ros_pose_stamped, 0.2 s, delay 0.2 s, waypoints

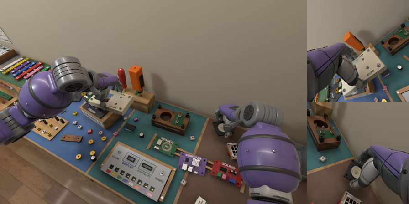R 616 -224 66, 1 0 -100, 82 57 0, 55, tips 15 10 124, 23 80 125, 6 80 125, -10 42 56. L 484 164 187, 1 14 -99, -100 0 -1, 75, tips 14 -3 125, 21 -93 126, 3 -92 125, -13 -91 121. Base. Camera 182 -197 630, 58 36 -74, 45 -89 -7
right_pose: {position: {x: 0.6163, y: -0.2245, z: 0.0659}, orientation: {x: 0.463, y: 0.886, z: 0.000, w: 0.003}}
right_gripper: {position: 0.0549}
right_thumb: {thumb_x: 0.0152, thumb_y: 0.0101, thumb_z: 0.1245}
right_index: {index_x: 0.0234, index_y: 0.0801, index_z: 0.1250}
right_middle: {middle_x: 0.0058, middle_y: 0.0799, middle_z: 0.1250}
right_ring: {ring_x: -0.0099, ring_y: 0.0421, ring_z: 0.0564}
left_pose: {position: {x: 0.4838, y: 0.1638, z: 0.1874}, orientation: {x: -0.705, y: 0.706, z: 0.045, w: 0.054}}
left_gripper: {position: 0.0745}
left_thumb: {thumb_x: 0.0143, thumb_y: -0.0030, thumb_z: 0.1247}
left_index: {index_x: 0.0211, index_y: -0.0927, index_z: 0.1256}
left_middle: {middle_x: 0.0035, middle_y: -0.0924, middle_z: 0.1249}
left_ring: {ring_x: -0.0128, ring_y: -0.0913, ring_z: 0.1215}
base: {forward: 0.0000, left: 0.0000, turn_left: 0.000}

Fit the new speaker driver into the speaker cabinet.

right_pose: {position: {x: 0.5951, y: -0.1685, z: 0.1097}, orientation: {x: 0.525, y: 0.851, z: 0.002, w: 0.000}}
right_gripper: {position: 0.0401}
right_thumb: {thumb_x: 0.0160, thumb_y: 0.0289, thumb_z: 0.1225}
right_index: {index_x: 0.0226, index_y: 0.0703, index_z: 0.1240}
right_middle: {middle_x: 0.0055, middle_y: 0.0703, middle_z: 0.1230}
right_ring: {ring_x: -0.0099, ring_y: 0.0419, ring_z: 0.0565}
left_pose: {position: {x: 0.4836, y: 0.1636, z: 0.1874}, orientation: {x: -0.706, y: 0.706, z: 0.042, w: 0.052}}
left_gripper: {position: 0.0599}
left_thumb: {thumb_x: 0.0143, thumb_y: -0.0276, thumb_z: 0.1238}
left_index: {index_x: 0.0209, index_y: -0.0809, index_z: 0.1264}
left_middle: {middle_x: 0.0037, middle_y: -0.0844, middle_z: 0.1243}
left_ring: {ring_x: -0.0125, ring_y: -0.0878, ring_z: 0.1217}
base: {forward: 0.0003, left: 0.0002, turn_left: 0.000}
